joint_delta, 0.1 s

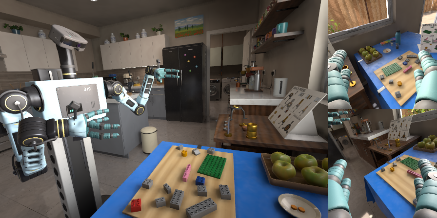R joints -2 0 5 139 74 -83 64, 399 -54 273, 36 93 -11, 89 -38 -26, 112, tips 19 -66 131, 19 66 131, -19 66 131, -19 -66 131. L joints -7 44 71 128 100 -83 68, 377 422 424, 91 -38 -19, -40 -90 -14, 112, tips 19 66 131, 19 -66 131, -19 -66 131, -19 66 131. Torso joints 634. Base. Camera 877 -390 439, -55 80 -23, 83 55 -6

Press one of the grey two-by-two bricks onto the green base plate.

R500500500501500500500500 B509517561
